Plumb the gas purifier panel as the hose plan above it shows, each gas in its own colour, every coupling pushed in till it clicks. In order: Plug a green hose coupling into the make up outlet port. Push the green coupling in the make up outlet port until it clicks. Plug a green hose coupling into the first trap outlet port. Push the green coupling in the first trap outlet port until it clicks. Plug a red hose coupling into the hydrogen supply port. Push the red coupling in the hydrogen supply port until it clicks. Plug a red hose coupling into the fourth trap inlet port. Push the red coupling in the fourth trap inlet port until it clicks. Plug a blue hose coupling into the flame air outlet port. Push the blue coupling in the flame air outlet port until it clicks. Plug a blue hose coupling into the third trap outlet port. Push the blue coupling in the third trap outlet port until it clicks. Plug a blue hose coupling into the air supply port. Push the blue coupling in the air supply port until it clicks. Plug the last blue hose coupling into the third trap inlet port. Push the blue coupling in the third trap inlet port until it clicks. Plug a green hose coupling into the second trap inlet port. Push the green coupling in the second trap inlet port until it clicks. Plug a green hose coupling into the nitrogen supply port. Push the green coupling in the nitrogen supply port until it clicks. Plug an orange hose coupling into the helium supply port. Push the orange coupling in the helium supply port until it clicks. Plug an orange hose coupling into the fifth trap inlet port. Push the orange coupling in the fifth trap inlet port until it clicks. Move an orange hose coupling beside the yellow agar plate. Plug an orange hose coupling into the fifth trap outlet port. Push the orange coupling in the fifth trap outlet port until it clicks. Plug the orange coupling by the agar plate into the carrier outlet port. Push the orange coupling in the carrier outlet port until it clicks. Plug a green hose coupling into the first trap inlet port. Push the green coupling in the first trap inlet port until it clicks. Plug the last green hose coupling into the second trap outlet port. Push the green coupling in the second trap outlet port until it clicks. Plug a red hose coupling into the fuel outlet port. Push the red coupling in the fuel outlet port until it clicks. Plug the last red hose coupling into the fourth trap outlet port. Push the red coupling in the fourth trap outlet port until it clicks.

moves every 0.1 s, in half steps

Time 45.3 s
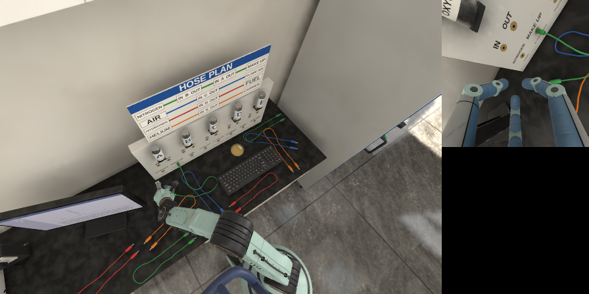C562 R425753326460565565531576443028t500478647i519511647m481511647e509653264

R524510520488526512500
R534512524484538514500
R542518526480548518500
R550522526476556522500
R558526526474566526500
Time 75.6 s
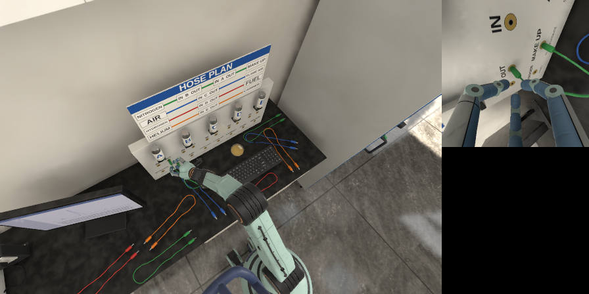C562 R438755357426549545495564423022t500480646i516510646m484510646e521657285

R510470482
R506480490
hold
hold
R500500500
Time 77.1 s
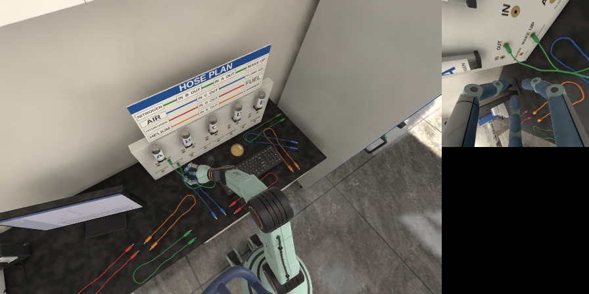C562 R461747342418554520532571438027t500478647i519511646m481511646e536647279

R582520472510464494500
R584524472510464494500
R586526472510464494500
R588530472512464494500
R588534474512464494500
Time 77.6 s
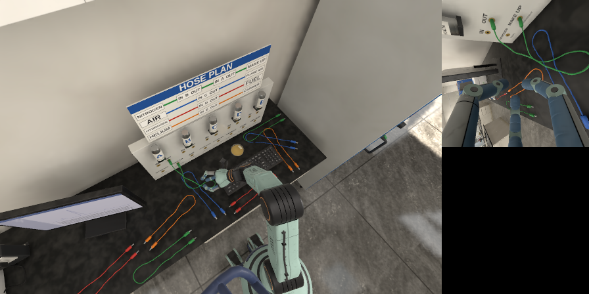C562 R484754334418558499553575460027t500478647i519511646m481511646e545648284

R590536474512462496500
R588538474512464496500
R588540476514464496500
R582540476514464498500
R578542476512464498500
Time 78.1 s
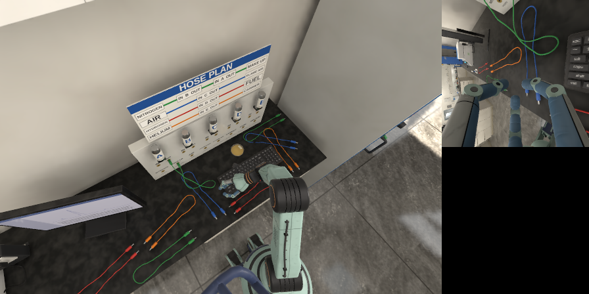C562 R508764326424562481564576490027t500478647i519511646m481511646e553652292

R576546478512464498500
R570546478514464500500
R562546480514464500500
R554548482514464500500
R550550482514464500500
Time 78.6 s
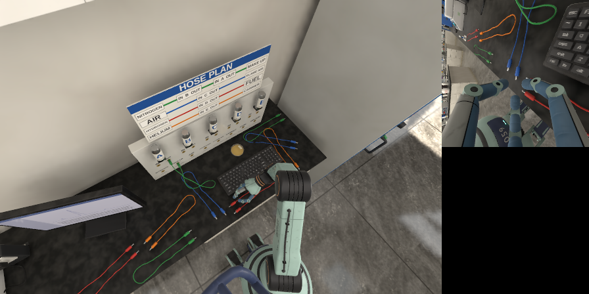C562 R526777319433565465562575521027t500478647i519511646m481511646e559660301

R540552482512466500500
R528556484510472502500
R518550488508480502500
R508536492504488500500
R500524496502494498500
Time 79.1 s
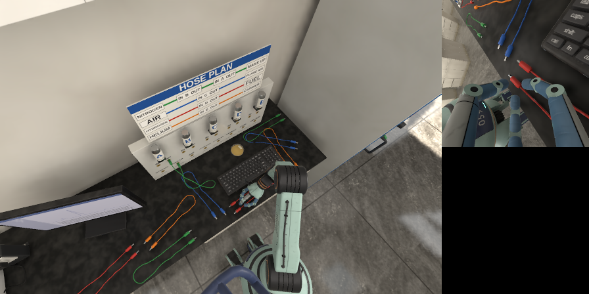C562 R533790315441568456554574540027t500478647i519511646m481511646e561669309

R498512498
hold
R500502500
hold
hold
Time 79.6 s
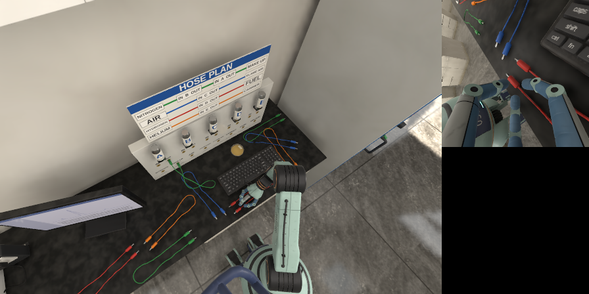C562 R533792315442568456554573541027t500478647i519511646m481511646e561670309

hold
hold
R492508484
R484516470
R480518466500498500500
R482518470
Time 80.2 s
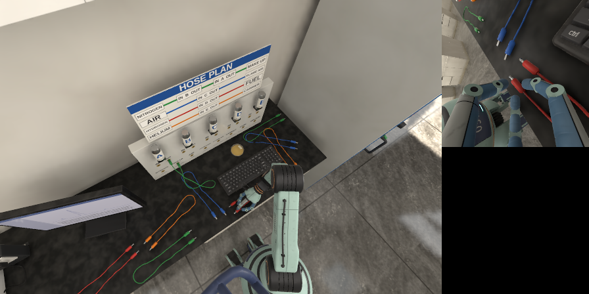C562 R530795309442568455554573542027t500478647i519511646m481511646e559670310

R490520482
R498520494
R500518498
R500514500t500501500m501500500
R500510500t500504499i496499499m504499499
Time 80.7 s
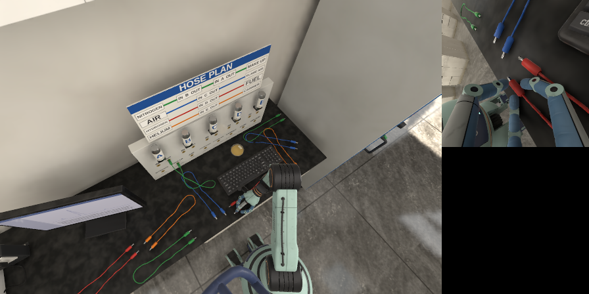C562 R529799308442568455554573542025t500479646i518508645m481508646e558673312

R498510500t500507497i492497497m509498497
R498510500t500510496i488496495m512496495
R498508500t500509496i489497495m511497495
R500506500t500506498i491498497
R500506500i491499497m509499497
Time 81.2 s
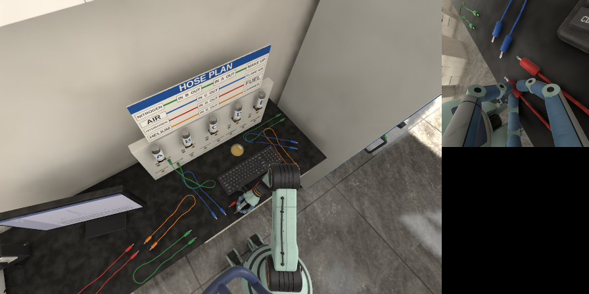C562 R529800308442568455554573542011t500487643i513503643m487503643e558675313

R500508500
R498510500
hold
R498508500i491501497m509501497
R498500500
R498492498
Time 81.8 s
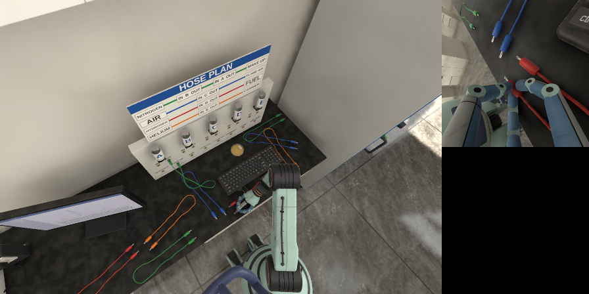C562 R529800308442568455554573541011t500486644i513503643m487503643e559675313

R498480498
R500468500t500502499i490499496m510498496
R500460502i490498495m510498495
R500462500
R500474500m511498495
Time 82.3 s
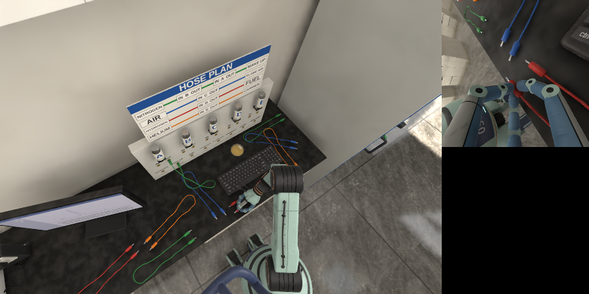C562 R529792308442568456554573542009t500489643i513504644m487505644e558668308

R500488500
Rt500500501
hold
Ri489499495
Rt500500499
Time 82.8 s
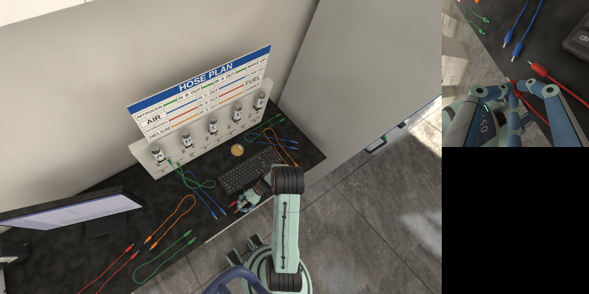C562 R529791308442568455554573542009t500489644i513504644m487505644e558667307

R502496502t500501499i488498494m512497494
R504474504500502500500t500502498i487498493m513497493
R508450506500506502500t500502499m514497493
R518424512498508502500
R526406518496512502500
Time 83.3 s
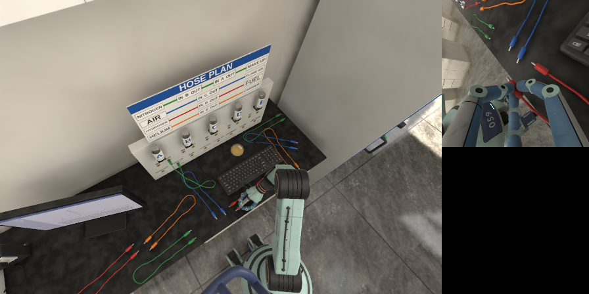C562 R531780309440568458555574539009t500489643i512504643m487504644e560659301

R532400524496514504500
R536400528496516508500i487498494
R538404534494516510500t500501500
R540404536494516508500
R538406536494514506500
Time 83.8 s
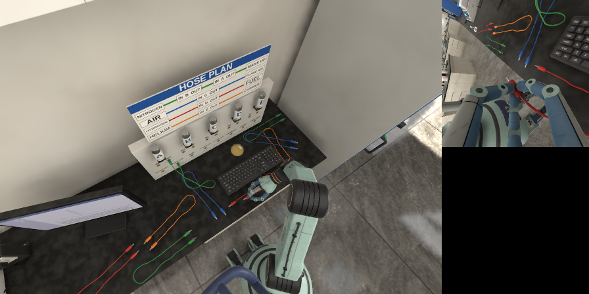C562 R541753318430563465556578528009t500489643i512504644m487504644e565648287

R536404536496514504500i486498493
R534402538498514500500m515497492
R530402540500516496500
R526400538502520490500
R524400536504522486500m515498493
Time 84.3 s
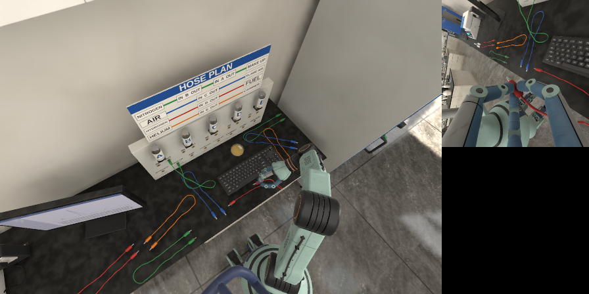C562 R550726328428565476562576519009t500489643i512504644m487504644e565641275

R518398534504526484500i486499493
R514396534504530484500
R510396532504530488500
R508398530502530494500m515497492
R504396530502528500500t499500500i485498493
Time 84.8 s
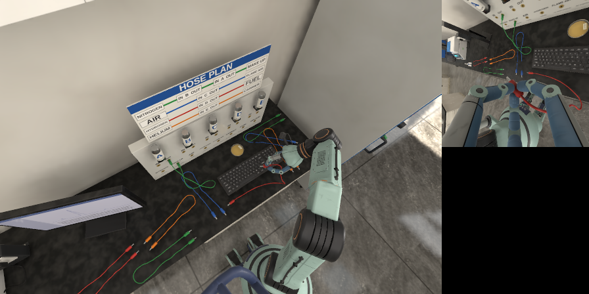C562 R554698337433574497574567503009t500490643i512505644m487505644e561636262

R500394526500524506500
R496394524500522508500
R494396522502522508500
R490398518502520506500
R490406514500520504500i485499492m516498492
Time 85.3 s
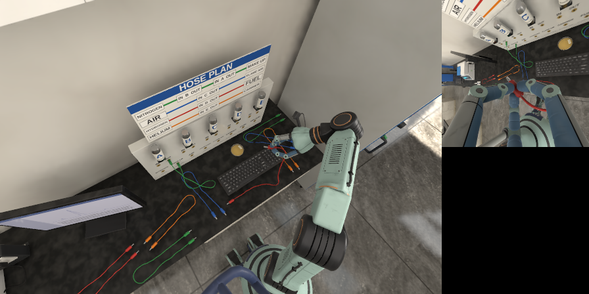C562 R552669344431571512570570488009t500489643i512505644m487505644e560635258

R490422512500518504500
R492436510502516504500
R494448506502512504500
R496456504502510504500t500499501
R496464504502510504500
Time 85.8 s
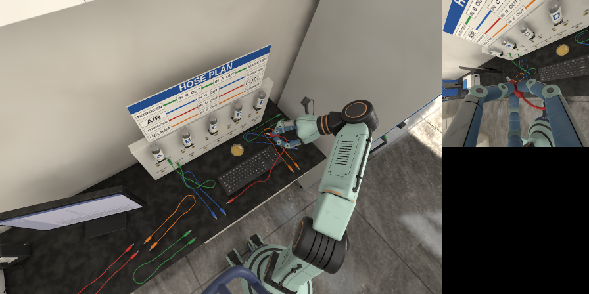C562 R550651346431569522566572479009t500489643i512505644m487505644e560635257

R496470504502508504500
R496472502502506502500
R496474502502506502500
R498476500502506504500
R498476500502506506500
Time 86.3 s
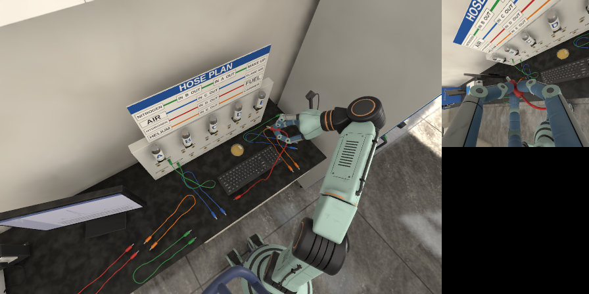C562 R549644347431567528562574476010t500488644i512505644m487505644e559634256

R498476502502506504500
R498474502502504504500
R498474502502504504500
R498476500502504506500
R498476500504504506500
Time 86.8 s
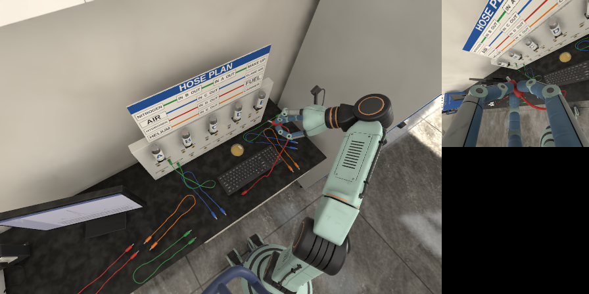C562 R549637347430564532558577475010t500488644i512505644m487505644e560634256

R498474500504504504500
R498474500504504504500
R498472502504504504500m516498491
R498470502504504504500
R498464500506502506500
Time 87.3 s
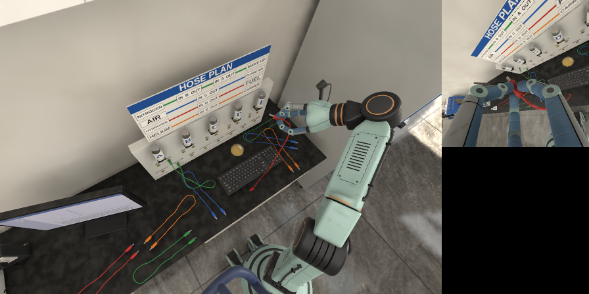C562 R548629347428559537554581476009t500488644i512505644m488505643e560634256

R498454500508504506500m516498492
R498446500512504506500
R500452500512502506500
R500462500508502506500
R500480502504500504500
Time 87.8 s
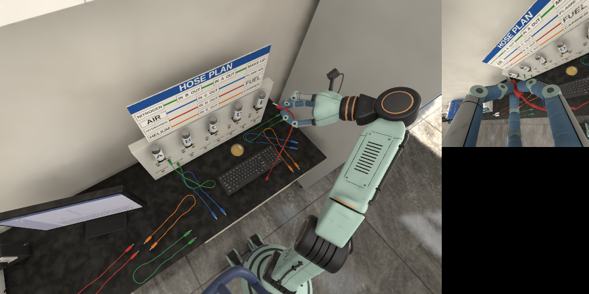C562 R548616347427552544549585481010t500488644i512505644m488505643e562635258

Ri484498492
hold
hold
hold
hold
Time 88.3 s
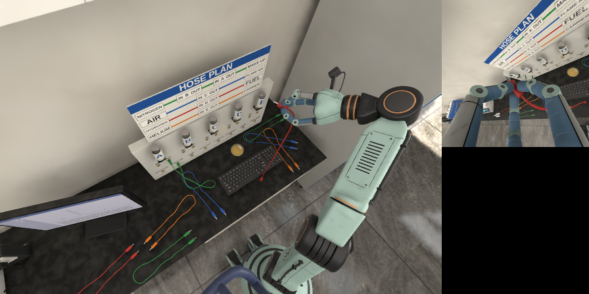C562 R548616347426551544549586482009t500488644i512505644m488505643e562635258

hold
hold
hold
hold
hold
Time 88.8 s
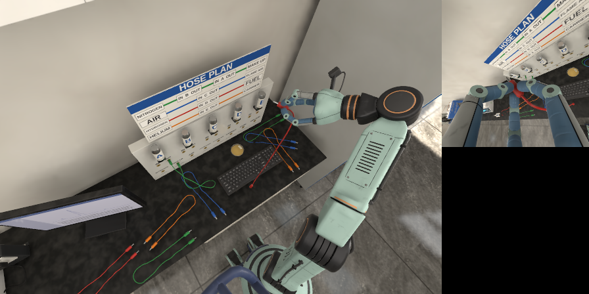C562 R548616347426551544549586482009t500488644i512505644m488505643e562635258

hold
hold
hold
hold
hold
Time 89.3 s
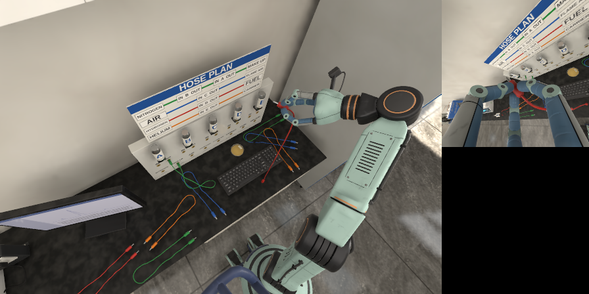C562 R548616347426551544549586482009t500488644i512505644m488505643e562635258

hold
hold
hold
hold
hold
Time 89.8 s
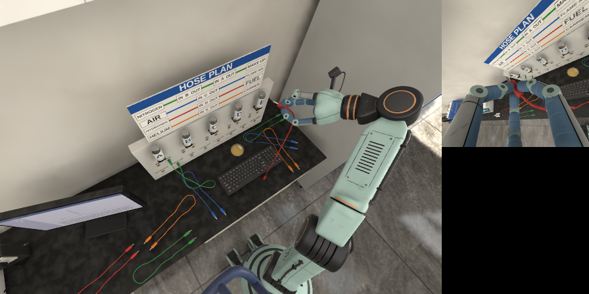C562 R548616347426551544549586482009t500488644i512505644m488505643e562635258

hold
hold
hold
hold
hold
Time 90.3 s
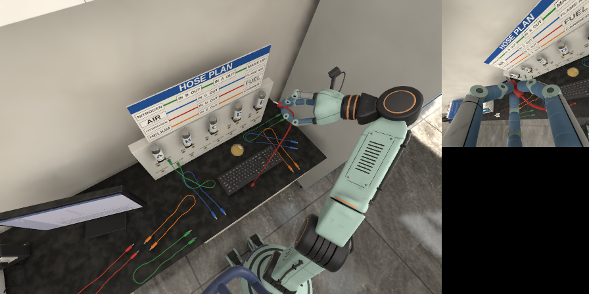C562 R548616347426551544549586482009t500488644i512505644m488505643e562635258

hold
hold
Rt500499500
hold
hold
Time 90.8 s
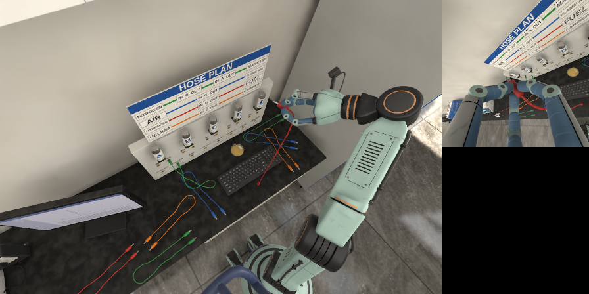C562 R548616347426551544549586482010t500488644i512505644m488505643e562635258

hold
hold
Ri484497492m516499492
hold
R496498498
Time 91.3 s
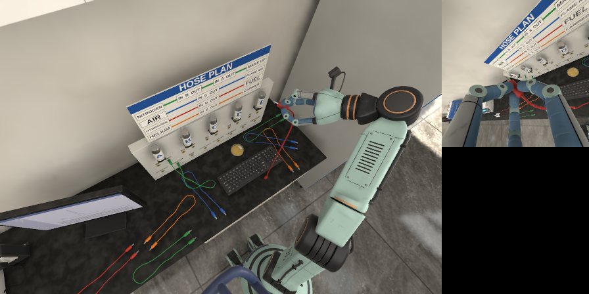C562 R548616347426551544549586482010t500487644i512505644m488505643e562635258

R486500494498500498500
R472500486494498498500
R456500480492496496500t500505497i489496494m511496495
R446502478492496496500
R440502478492494496500
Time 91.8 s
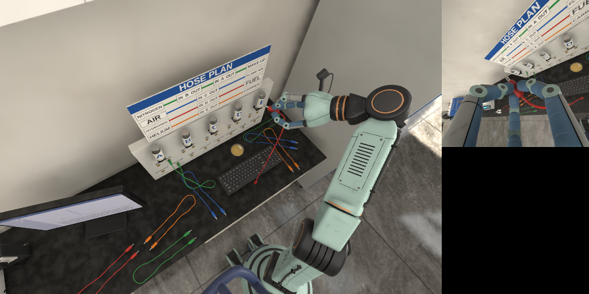C562 R539616344426555540551583479009t500490642i513504644m487505644e559634255

R438502480492492496500t500502499i488497494m512496494
R440502482492490496500t500501500
R438500484494488496500
R438500486496486496500m513497494
R438502486496486496500i488498494
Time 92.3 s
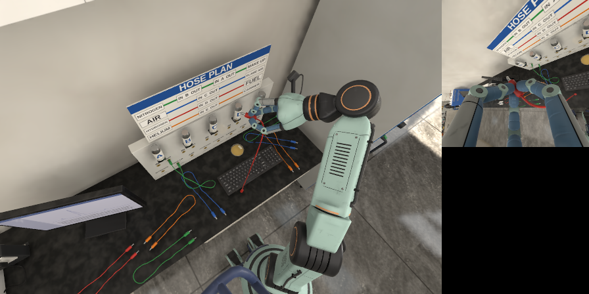C562 R523616339426560530556580479008t500490642i512504643m487504644e556634255

R438502488496486496500i487498494
R438500488498486496500m513497493
R438502488500486498500
R438502486500486498500
R438500484500486500500i487499494m514498493
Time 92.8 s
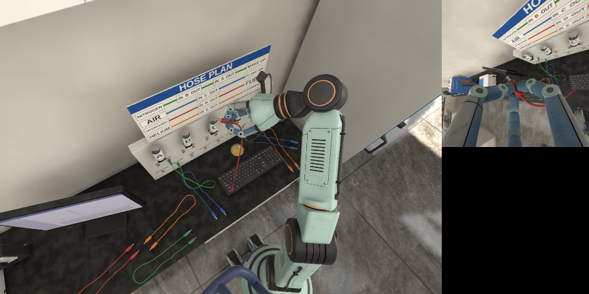C562 R505617335425564518562577486008t500490642i512504643m487504644e554635259

R438502484500486502500
R440502482500486502500
R440500478500486502500
R442500476500486504500i486499494
R444502474500484504500t500500501
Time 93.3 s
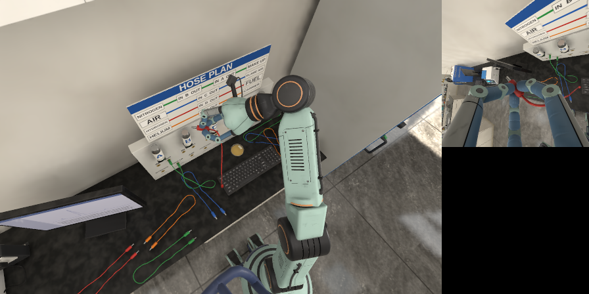C562 R488617329422562508562578494008t500490642i512504644m488505644e551636261

R446502470502484504500
R448502466502486506500i486499493
R452502460500486506500t500500499
R452502458500484506500m514498492
R454502456500482506500m515498492
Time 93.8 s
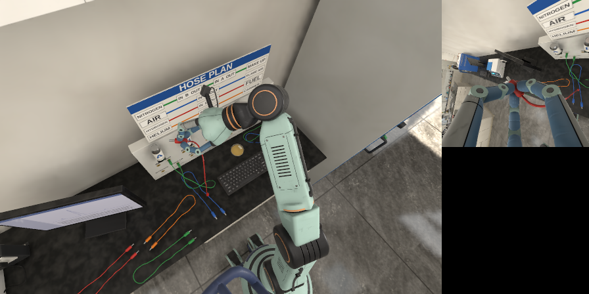C562 R473618319419559497559581504008t500490642i512505644m488505644e549636258

R456502456500482504500
R458502454502482504500t500499501
R460504452502480504500i485499493
R462508450502478504500
R464512452502478502500
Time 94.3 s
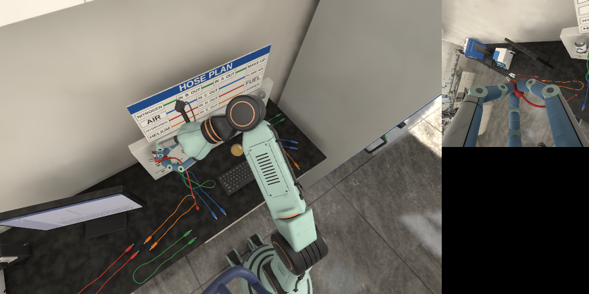C562 R462619305419556483554583515009t500489643i512505644m488505644e547635256

R468520456500478500500
R476536466498480498500
R496560496496488494500
R518578528496496492500
R538580552498502492500
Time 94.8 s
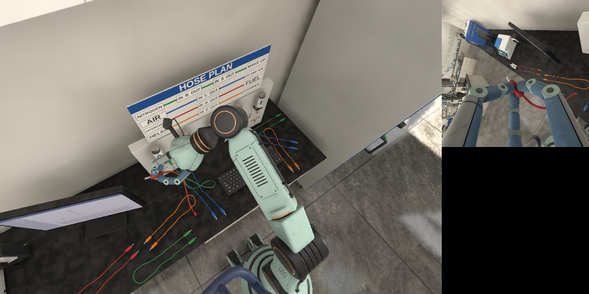C562 R458632301424558471554581521009t500489643i512505644m488505644e548635254

R548572564502504494500
R552568566502504496500
R550564560502504498500
R532538536m516498492
R510512512
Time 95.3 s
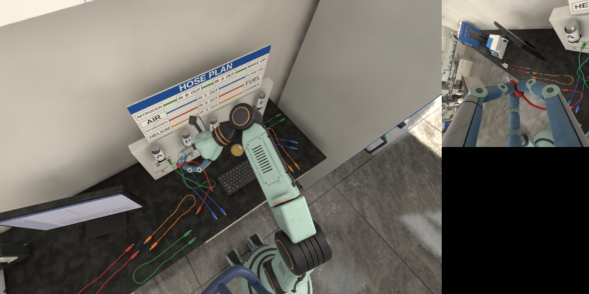C562 R470649316424560474556580520009t500489643i512505644m488505644e549635255

R500502500
hold
Rt500499501
hold
hold
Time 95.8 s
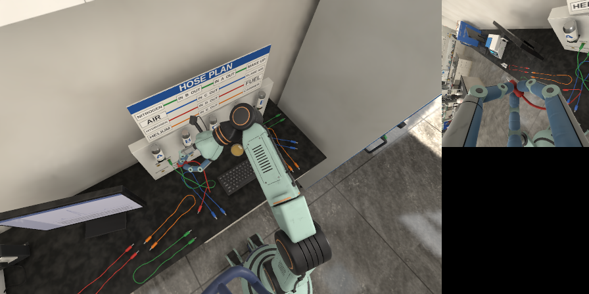C562 R471649316425561474557580521009t500488644i512505644m488505644e549635256

R522532524498502502500t500504497i489496494m511496494
R546564548498504506500t500505497
R558578554496504510500
R556582550496506510500t500502499i488497494
R552586544496510510500m512497494
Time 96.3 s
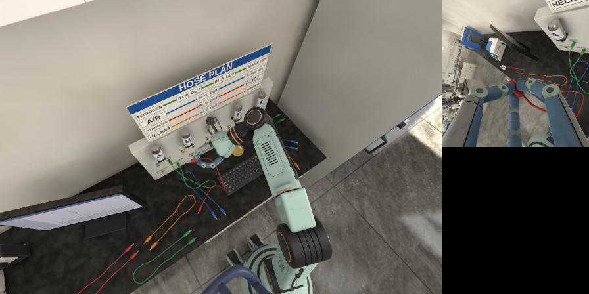C562 R481665327420555475552584516008t500491642i513504644m487504644e551635258

R550588538498512508500t500501500
R550592534498516504500
R546592530498520500500i487498494
R540594528500522496500
R534594530500524496500t500501499
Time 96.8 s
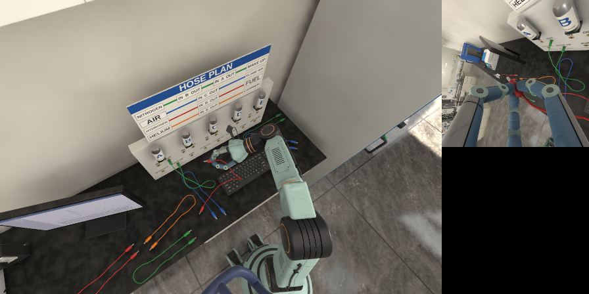C562 R494690337415551488550586506008t500490643i512504644m487504644e553636261

R526596534500528496500
R516598540500528496500m513498494
R510596544500528496500
R506596548500530496500
R500594548502532496500
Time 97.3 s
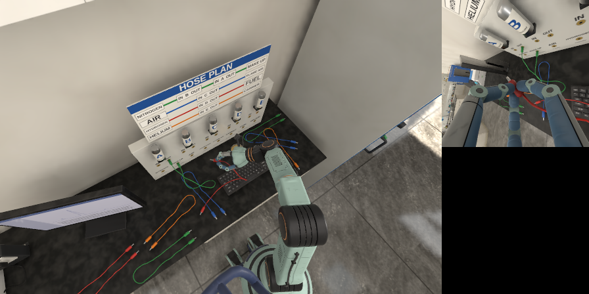C562 R499717349415553509552585492008t500490642i512504644m488504644e553639269

R496594548502532496500t500500501
R492594548500532496500i486499493
R490594550498532494500
R488592550496532492500t500500499m514498493
R484592550496534490500
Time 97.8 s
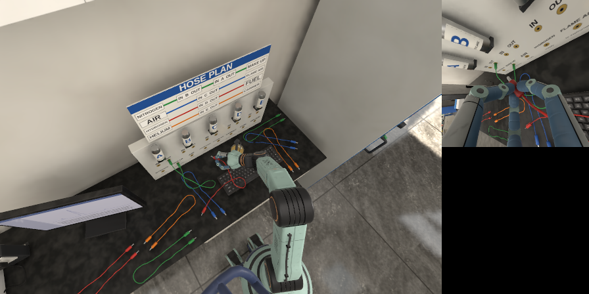C562 R497743363424557532551582475008t500490643i512505644m487505644e549646282

R480592550496534490500
R476590550494534492500
R474588552490534496500t500500501
R472584554490536498500
R470580554488536502500
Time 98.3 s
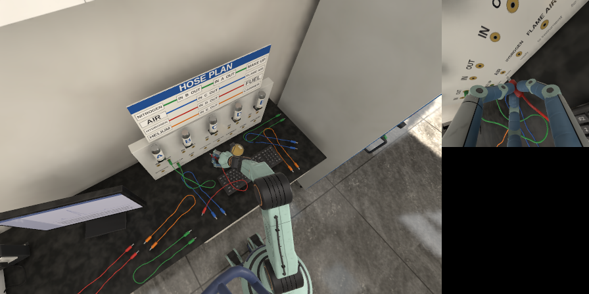C562 R492768378441564549544576453008t500490643i512504644m487505644e540659297

R468572550488534508500
R472558544490530510500
R476544536492526510500m515499493
R482530526494518510500
R488518518496510506500
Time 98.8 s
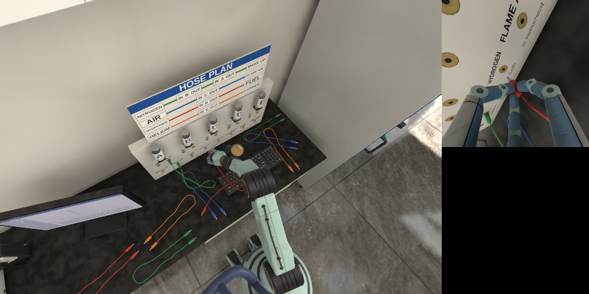C562 R486783388448565555526574437008t500490643i512505644m488505644e533672306

R492508510498506504500t500499500m515498492
hold
hold
R500500500t500503498i489496494m511496494
hold
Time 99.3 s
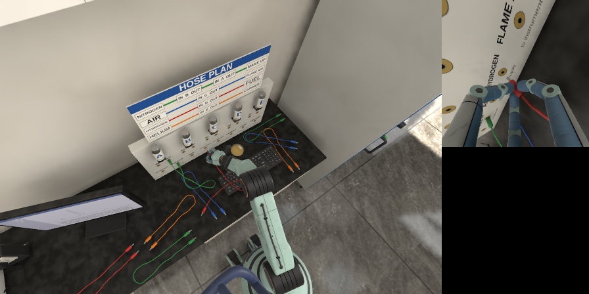C562 R485785390449565556522573436009t500489643i512504644m488505643e533673307

hold
hold
R494500508502500500500t500504498i486496492m514496492
R490500516504500502500i485496492m515495492
R490500516
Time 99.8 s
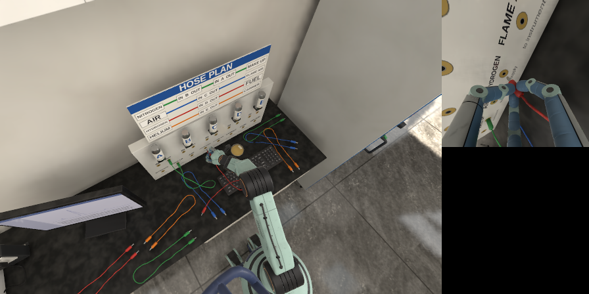C562 R484785391448564557521574437007t500491642i512503643m488504643e532675307

R494498512i485496492
R496500508m515496492
R496500506
R496500506i484496492
hold
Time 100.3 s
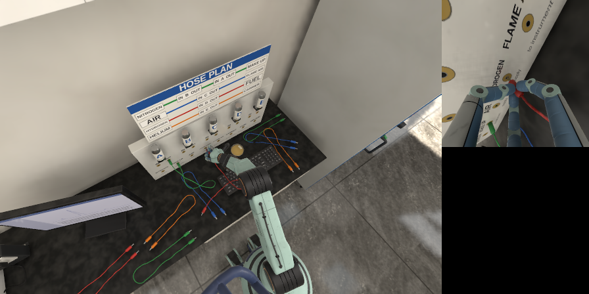C562 R483785394448563557521575437007t500491642i512503643m488504643e532676308

Rm516496492
hold
Rm516497492
hold
R498500502i484497491m516497491
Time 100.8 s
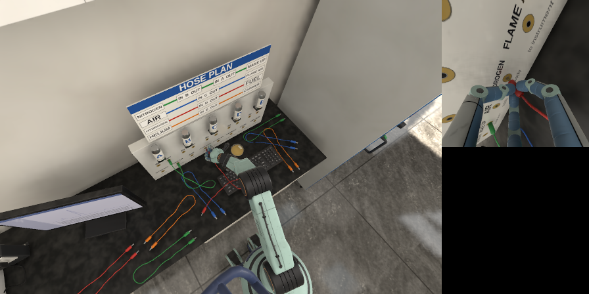C562 R483785394448563557521575437006t500492641i512503643m488504643e532676308

Rt500502499
R498500504
R496500508
R494502510
R492502512i483497491m516496491
